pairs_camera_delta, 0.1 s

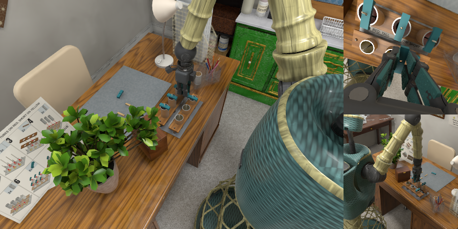R 57 -114 1039, 1 59 81, 45 -72 52, 15. Base. Camera 942, -3 -59 -80

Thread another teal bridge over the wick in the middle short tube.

position x=+12 y=+35 z=+1 rotation rx=+0.0 ry=+2.6 rz=+2.4 grip=-15 | base forward=+0 left=+0 turn_left=+0.0
